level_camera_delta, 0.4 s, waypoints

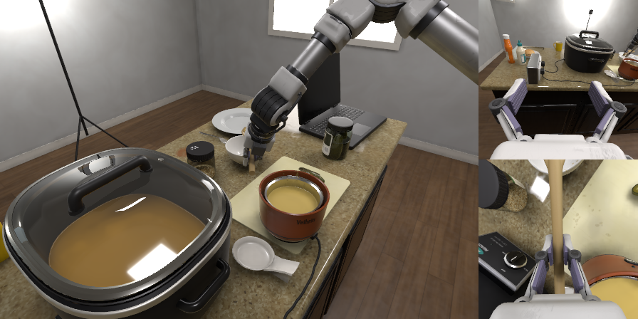R 29 447 665, -18 91 37, 98 20 -2, 13. L 95 313 -243, -73 7 68, 68 -7 73, 96. Camera 587, 0 55 83, 100 1 0

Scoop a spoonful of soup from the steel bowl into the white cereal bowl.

R473540538496505503487 L500500500
